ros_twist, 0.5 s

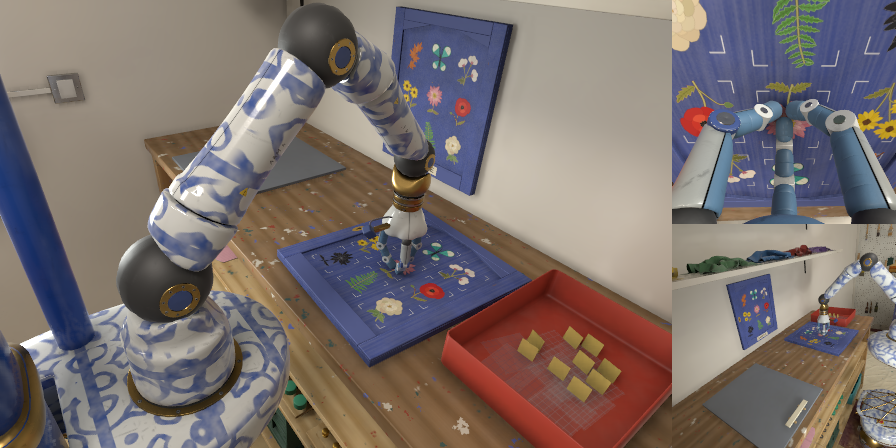R 529 48 30, 1 1 -100, 55 83 2, 6, tips 0 -11 146, 10 5 146, -9 6 146. Base. Camera -29 -462 593, 51 68 -53, 81 -59 3

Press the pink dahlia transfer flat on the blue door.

twist: {linear: {x: 0.069, y: 0.005, z: 0.029}, angular: {x: 0.00, y: 0.00, z: 0.00}}
gripper: {position: 0.009}
thumb: {thumb_x: 0.000, thumb_y: 0.000, thumb_z: 0.000}
index: {index_x: 0.000, index_y: 0.000, index_z: 0.000}
middle: {middle_x: 0.000, middle_y: 0.000, middle_z: 0.000}
cmd_vel: {linear: {x: 0.000, y: 0.000}, angular: {z: 0.000}}
